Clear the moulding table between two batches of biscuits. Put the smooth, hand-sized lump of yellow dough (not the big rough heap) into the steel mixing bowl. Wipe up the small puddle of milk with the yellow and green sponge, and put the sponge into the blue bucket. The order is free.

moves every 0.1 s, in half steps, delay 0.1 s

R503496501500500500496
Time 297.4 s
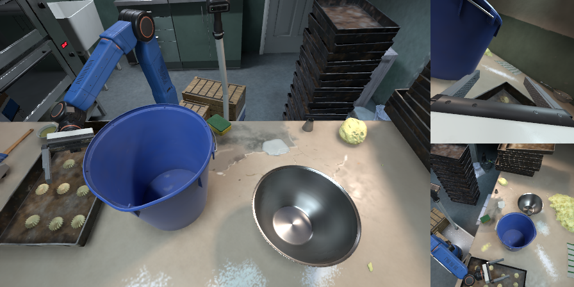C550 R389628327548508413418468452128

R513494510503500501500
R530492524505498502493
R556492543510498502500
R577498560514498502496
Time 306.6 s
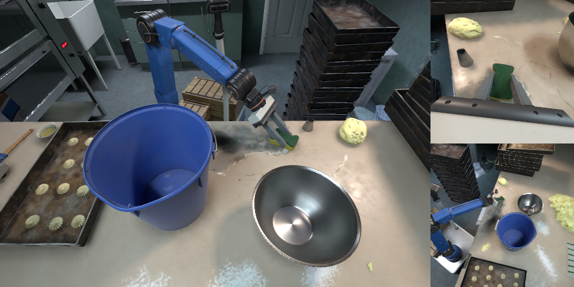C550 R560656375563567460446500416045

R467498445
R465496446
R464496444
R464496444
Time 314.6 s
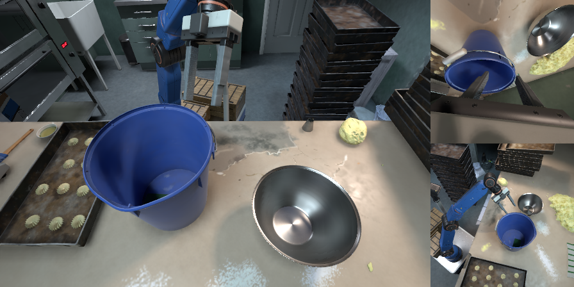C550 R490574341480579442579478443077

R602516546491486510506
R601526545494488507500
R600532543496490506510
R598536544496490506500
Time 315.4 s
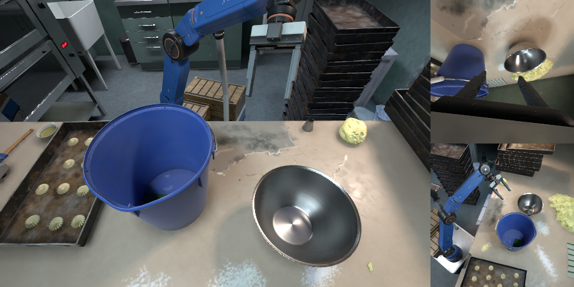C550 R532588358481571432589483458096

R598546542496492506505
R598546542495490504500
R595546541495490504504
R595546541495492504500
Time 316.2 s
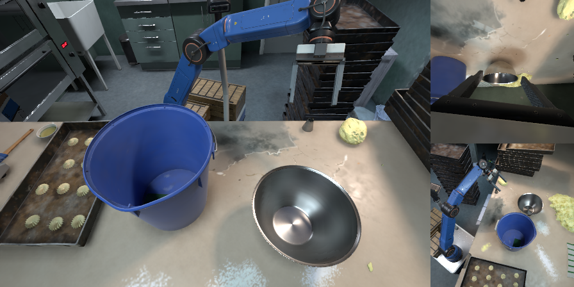C550 R574610375485565426595489471115

R595548541495490504504
R595548541496490506500
R594550539496492506505
R596550538496492506500
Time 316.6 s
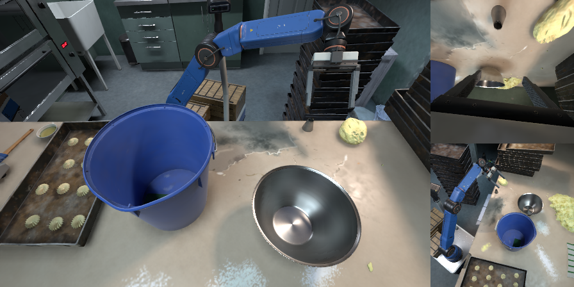C550 R591619382487562423597492477124

R596550538495490504504
R594550539495490504500
R591550538495490504500
R585550532494490507500
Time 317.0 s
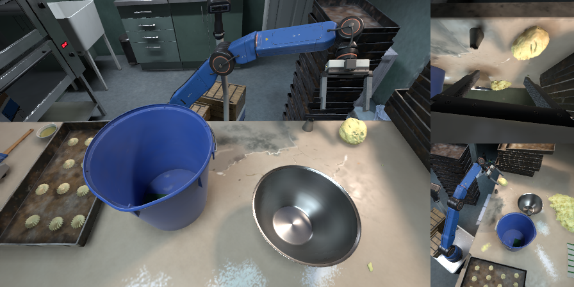C550 R611630389489560421598495483128

R572544525494488507500
R552538514494488507500
R531528506495490504500
R514516502
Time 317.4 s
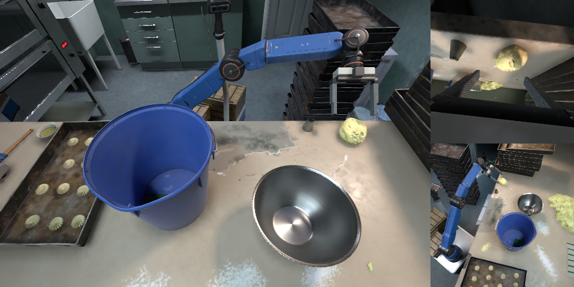C550 R624640393493556418600500491128

hold
R500496500500498500500
hold
hold
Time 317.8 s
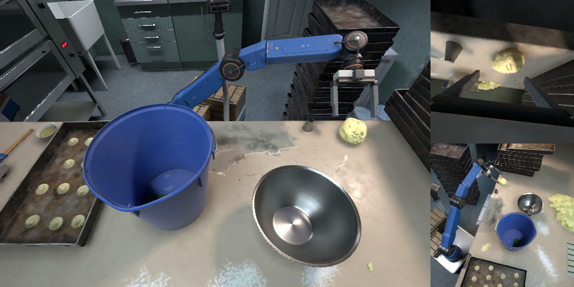C550 R626641393494556417600500493128

R503516492
R508534479
R510552469
R509554467500500500490
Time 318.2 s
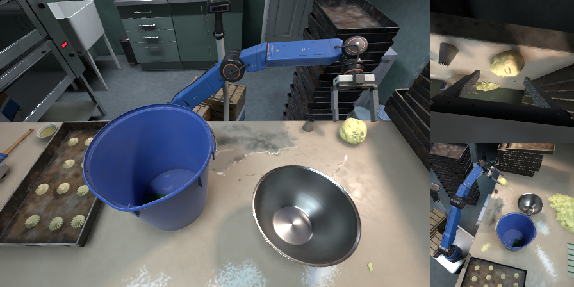C550 R627648389494556417600500493128

R506546473
R502534479
R499514492
hold
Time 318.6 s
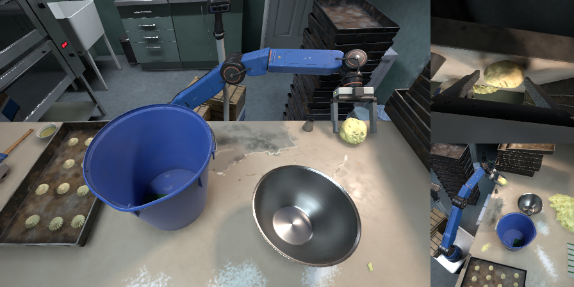C550 R628656384494556417600500493122

R499494503
R499496503500500500476
hold
hold
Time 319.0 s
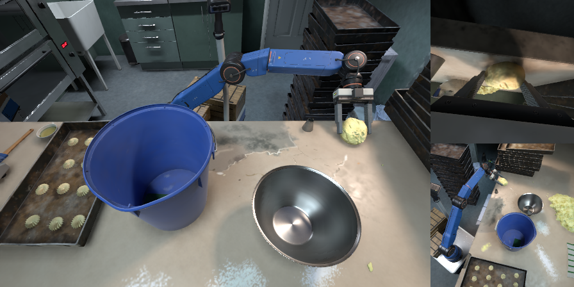C550 R628656384494556417600500493095

hold
hold
hold
R498478501500500500497
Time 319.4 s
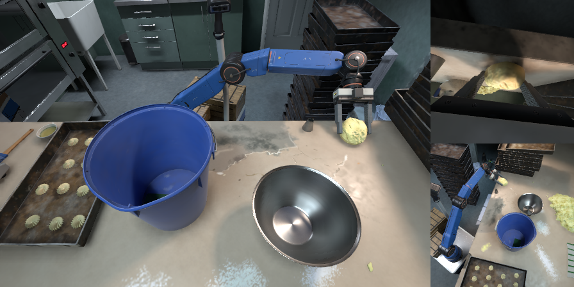C550 R628656384494556417600500493095

R498458501500500500496
R495438498500500500508
R492432497
R492438497
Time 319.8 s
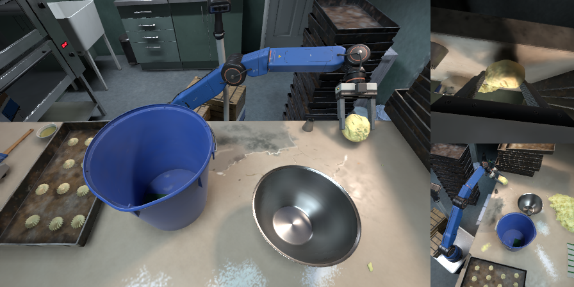C550 R627647383494557418600500493092

R495452498497500499497
R497470499
hold
hold
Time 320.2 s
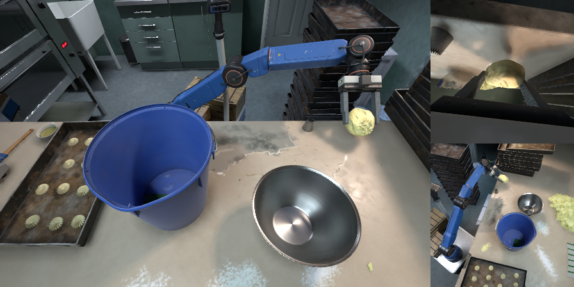C550 R627641382494556418600500493091

hold
hold
hold
R489478494500498500497
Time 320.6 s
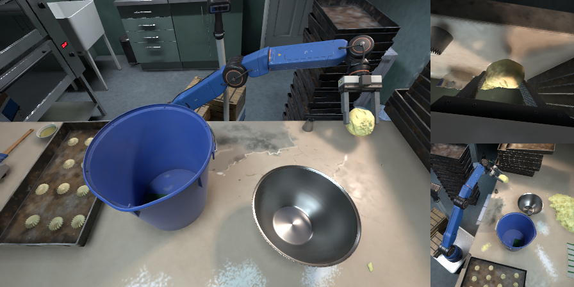C550 R627641382494556417600500493089

R478462479502496499496
R457448458504494498500
R443448440505492498500
R431450428505492498500
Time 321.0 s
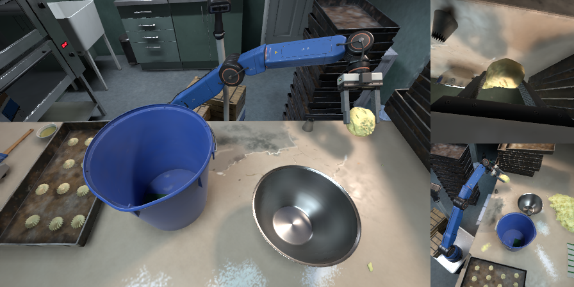C550 R621635376497558418600500496087

R427454425506492499500
R429460424506494499500
R426458423506494499500
R426460423506494499500
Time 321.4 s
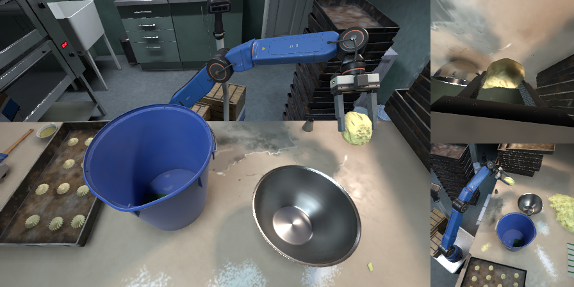C550 R607627360501562421600499501086

R424460422506494499500
R425464422506496499500
R424464422506496499500
R425470422507494501500
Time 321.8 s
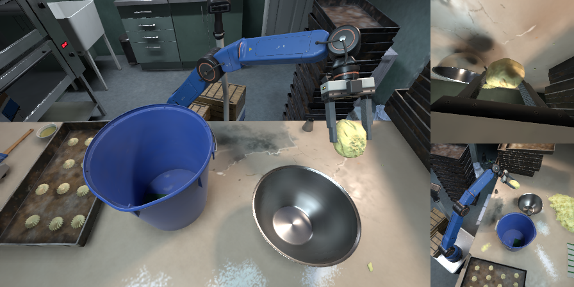C550 R590620342505566425600499505086

R424472422507494501500
R423478421509496500500
R423486421508496499500
R424498418509494500497
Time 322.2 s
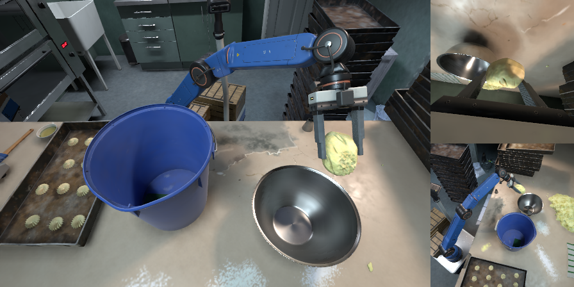C550 R576617327507571429600499508086

R425510422509494500496
R432530421512494501508
R437546427512492503500
R446564434515490504500
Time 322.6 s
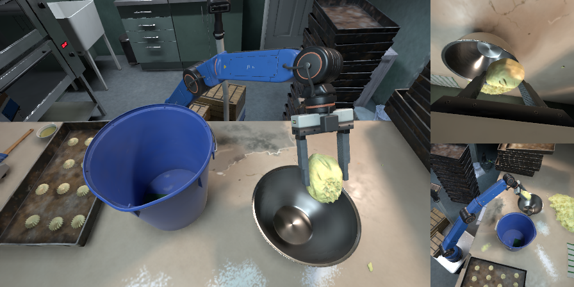C550 R562622310510576436599498513084

R457574443515492504497
R470584452515492504500
R479582463513492505500
R486568478511492504500
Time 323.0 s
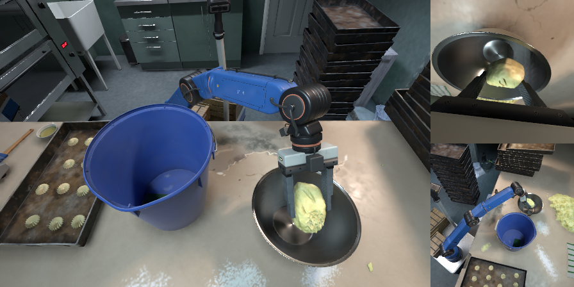C550 R553641297511583446598500520082

R492554486508494503500
R496538495505496502500
R497526499504498500500
R499512503
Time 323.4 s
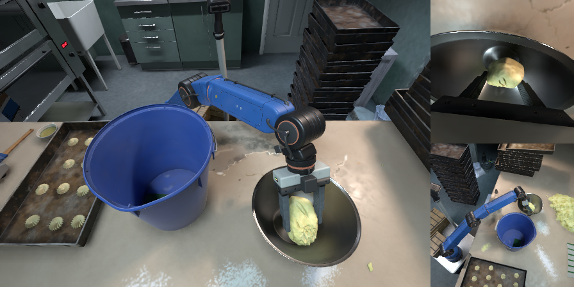C550 R552651295511586450597500523082

hold
hold
hold
R498496501501498502538
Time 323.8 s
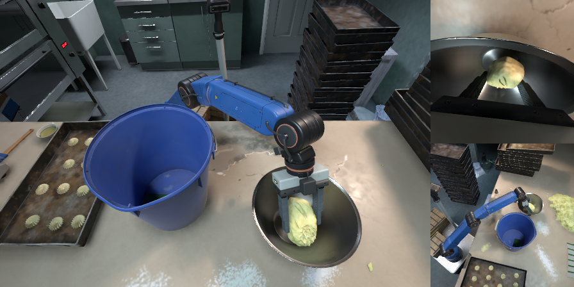C550 R552652295512586451597500523082

hold
R499496503500500500500
hold
R499496503
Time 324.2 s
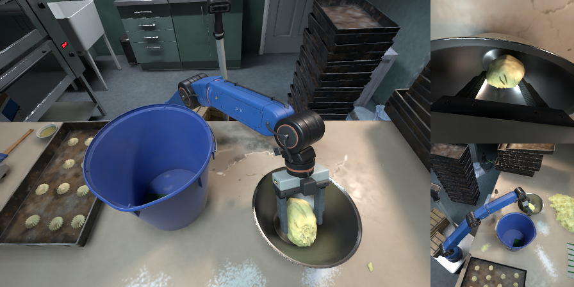C550 R552652295511586451597500523120

hold
R499486503
R499464503497500497500
R498440505490500493500
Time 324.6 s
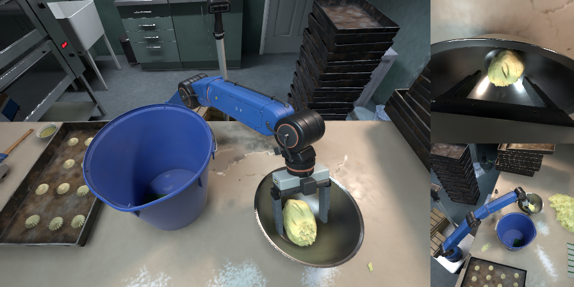C550 R552651295512586451597500523120

R494418507484500489500
R492402512481500487500
R491396515477500484500
R492400517475500483500
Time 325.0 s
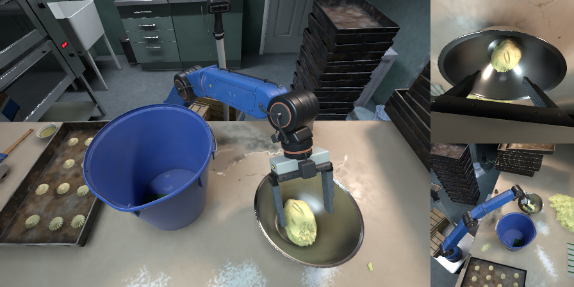C550 R552635296518580442597495523120

R489410516476500485500
R490430513482500488500
R492446512487500490500
R495464509490500493500
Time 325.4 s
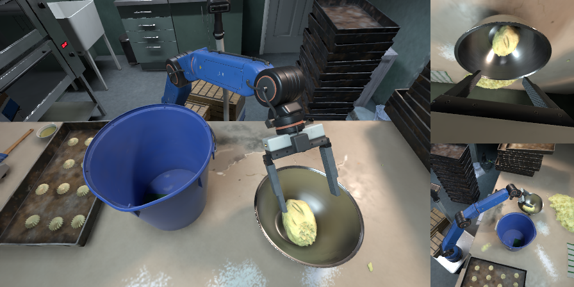C550 R550619299525568431596489525120

R496480506
hold
hold
hold
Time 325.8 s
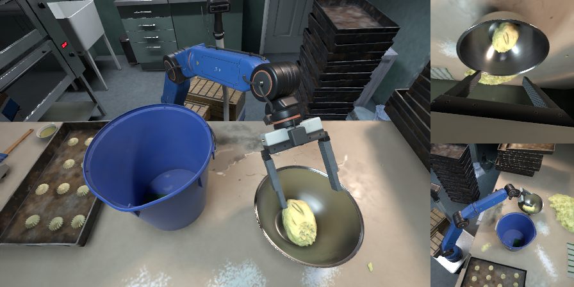C550 R549616299527565429596488525120

hold
hold
hold
hold
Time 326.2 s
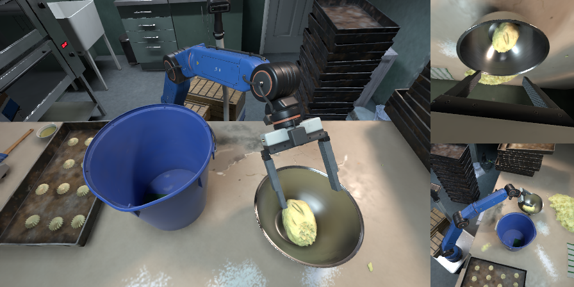C550 R549616299526565429596488525120

hold
hold
hold
hold
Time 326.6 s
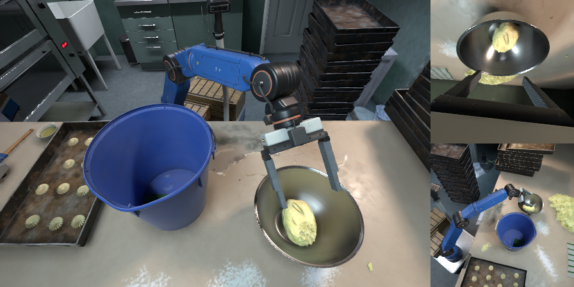C550 R549616299526565429596488525120

hold
hold
hold
hold
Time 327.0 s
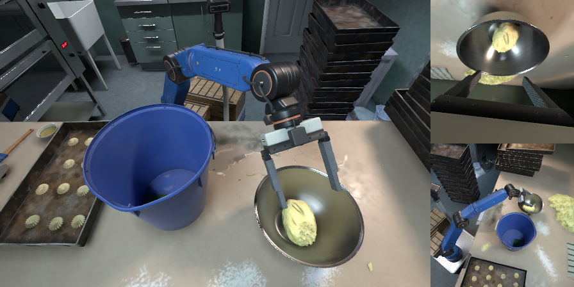C550 R549616299526565429596488525120

done
